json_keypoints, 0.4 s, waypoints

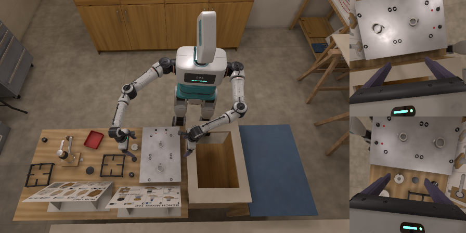R 567 -420 946, -3 22 -97, 99 10 -1, 120. L 534 -61 947, 2 -23 -97, -99 -10 0, 120. Base. Camera 999 -69 2258, -47 -6 -88, -9 100 -2
{"right": {"points": [570.7, -446.5, 1062.8, 497.9, -426.7, 946.3, 636.8, -412.7, 945.5]}, "left": {"points": [531.6, -33.7, 1063.8, 464.1, -68.1, 947.2, 603.9, -53.9, 946.7]}, "base": [0.0, 0.0, 0.000]}

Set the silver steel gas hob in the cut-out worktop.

{"right": {"points": [567.2, -449.3, 1063.7, 495.1, -429.3, 946.7, 634.0, -415.5, 946.8]}, "left": {"points": [529.6, -36.5, 1064.8, 462.4, -70.6, 947.9, 602.2, -56.3, 947.9]}, "base": [11.8, 1.2, 0.026]}
